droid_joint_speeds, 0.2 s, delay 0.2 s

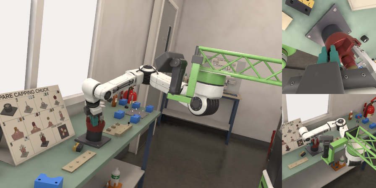R joints 30 100 -104 109 88 -97 19, 847 44 126, 4 -41 -91, 85 -47 25, 11. Torso joints 401. Base. Camera 296 1124 564, 28 -94 -20, -93 -32 17

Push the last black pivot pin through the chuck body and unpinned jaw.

[-0.01, 0.04, 0.05, 0.02, 0.05, -0.04, 0.01, 0.73, 0.000, 0.000, 0.000, 0.00]
